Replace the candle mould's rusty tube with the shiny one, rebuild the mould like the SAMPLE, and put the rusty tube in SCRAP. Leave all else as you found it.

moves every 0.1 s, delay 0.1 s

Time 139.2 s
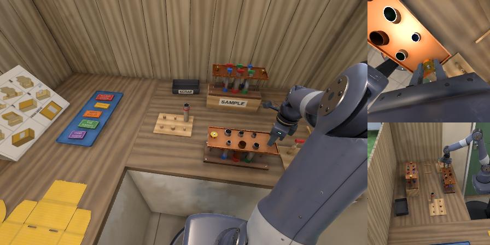C548 R590638348500600500560500580028e559532286

R501500499500441500500
R501500500500443500500
R501500500500443500500
R501499500500442500500
R501499500500441500500
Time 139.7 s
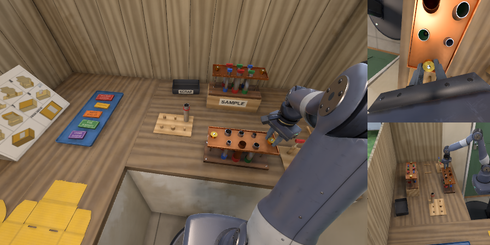C548 R590638348500600500449500586028e559532286

R501500500500441500500
R500500500500442500500
R500500500500442500500
R500500500500442500500
R500500500500441500500
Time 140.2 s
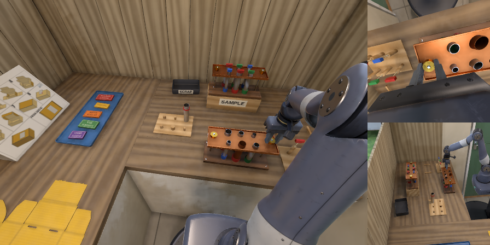C548 R590638348500600500400500505028e559532286

R500500500500442500500
R500500500500441500500
R500500500500442500500
R500500500500443500500
R500500500500441500500
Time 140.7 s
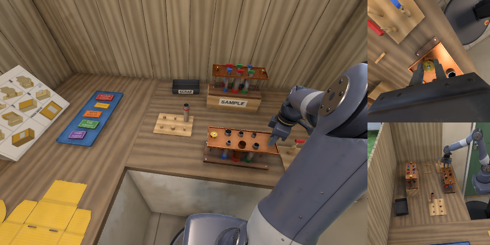C548 R590638348500600500459500409028e559532286

R500500500500442500500
R500500500500441500500
R500500500500447500500
R500499500500453500500
R500500499500467500500
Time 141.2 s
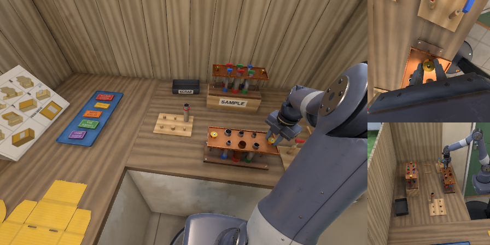C548 R591638348500600500558500419028e559532286

R500500499500485500500
hold
hold
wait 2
R500500499500500500514
R500500499500500500508
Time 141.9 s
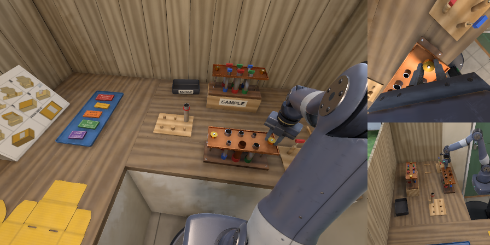C548 R590638348500600500574500433028e559532286

hold
R500499500
R500499500500510500500
R500499500500527500500
R500500499500542500500
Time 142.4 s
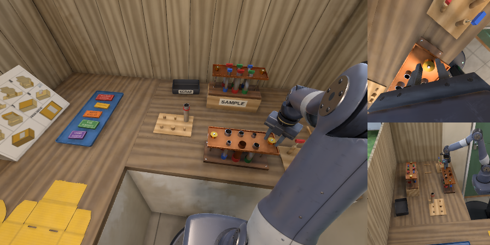C548 R590638348500600500567500425036e559532286

R500500499500552500500
R500499499500556500500
R500499500500558500500
R500500499500558500500
R500500499500557500500
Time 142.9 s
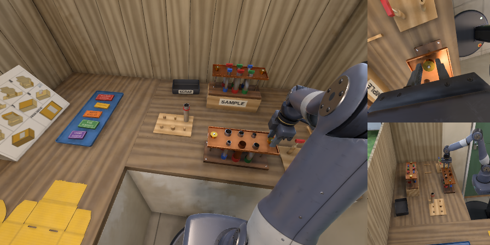C548 R590638348500600500475500403036e559532286

R500499499500558500500
R500499500500557500500
R500500500500557500500
R500500500500557500500
R500500499500557500500
